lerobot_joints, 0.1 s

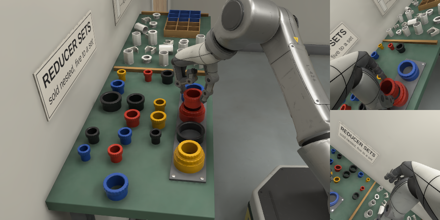R joints 106 51 -60 100 -99 97 -109, 558 -45 314, 0 0 -100, 100 0 0, 104, tips 9 -10 133, 25 112 135, 7 113 135, -11 113 131. L joints 43 48 -30 131 57 -89 32, 578 159 76, 0 0 -100, -80 60 0, 25, tips 14 -22 134, 16 -77 135, 7 -48 68, -11 -46 60. Torso joints 651. Camera 631 741 469, 2 -79 -61, -100 -2 0
{"right_j1.pos": 106.3, "right_j2.pos": 51.3, "right_j3.pos": -60.4, "right_j4.pos": 100.0, "right_j5.pos": -98.7, "right_j6.pos": 97.3, "right_j7.pos": -109.3, "right_grip.pos": 100, "right_thumb_x.pos": 8.8, "right_thumb_y.pos": -10.0, "right_thumb_z.pos": 133.1, "right_index_x.pos": 24.9, "right_index_y.pos": 112.2, "right_index_z.pos": 134.9, "right_middle_x.pos": 6.5, "right_middle_y.pos": 112.7, "right_middle_z.pos": 135.4, "right_ring_x.pos": -11.4, "right_ring_y.pos": 113.1, "right_ring_z.pos": 131.4, "left_j1.pos": 43.2, "left_j2.pos": 48.4, "left_j3.pos": -29.5, "left_j4.pos": 130.8, "left_j5.pos": 57.4, "left_j6.pos": -88.6, "left_j7.pos": 32.4, "left_grip.pos": 24, "left_thumb_x.pos": 13.8, "left_thumb_y.pos": -21.6, "left_thumb_z.pos": 133.7, "left_index_x.pos": 15.7, "left_index_y.pos": -77.3, "left_index_z.pos": 135.3, "left_middle_x.pos": 6.8, "left_middle_y.pos": -48.4, "left_middle_z.pos": 67.8, "left_ring_x.pos": -10.7, "left_ring_y.pos": -46.1, "left_ring_z.pos": 60.5, "t1.pos": 650.5}

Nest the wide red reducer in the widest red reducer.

{"right_j1.pos": 106.3, "right_j2.pos": 51.3, "right_j3.pos": -60.4, "right_j4.pos": 100.0, "right_j5.pos": -98.7, "right_j6.pos": 97.3, "right_j7.pos": -109.3, "right_grip.pos": 100, "right_thumb_x.pos": 8.8, "right_thumb_y.pos": -9.9, "right_thumb_z.pos": 133.1, "right_index_x.pos": 24.9, "right_index_y.pos": 112.2, "right_index_z.pos": 134.9, "right_middle_x.pos": 6.5, "right_middle_y.pos": 112.7, "right_middle_z.pos": 135.4, "right_ring_x.pos": -11.4, "right_ring_y.pos": 113.0, "right_ring_z.pos": 131.4, "left_j1.pos": 42.6, "left_j2.pos": 48.9, "left_j3.pos": -29.1, "left_j4.pos": 129.1, "left_j5.pos": 61.3, "left_j6.pos": -85.4, "left_j7.pos": 24.9, "left_grip.pos": 9, "left_thumb_x.pos": 13.8, "left_thumb_y.pos": -47.6, "left_thumb_z.pos": 126.8, "left_index_x.pos": 19.1, "left_index_y.pos": -51.6, "left_index_z.pos": 128.3, "left_middle_x.pos": 6.8, "left_middle_y.pos": -48.1, "left_middle_z.pos": 68.4, "left_ring_x.pos": -10.7, "left_ring_y.pos": -45.4, "left_ring_z.pos": 61.0, "t1.pos": 650.5}
